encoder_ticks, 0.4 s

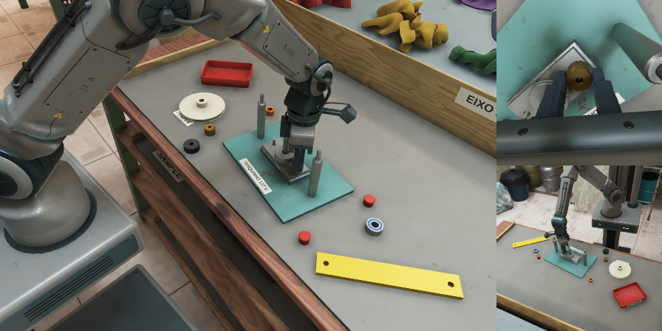R joints 51 40 34 103 -31 46 51, 525 -225 73, 1 0 -100, -79 -61 -1, 28. Torso joints 493. Base. Camera 15 -579 661, 50 51 -70, 71 -70 0
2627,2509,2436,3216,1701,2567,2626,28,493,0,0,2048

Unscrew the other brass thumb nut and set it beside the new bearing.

2627,2507,2436,3220,1701,2564,2627,43,493,0,0,2048
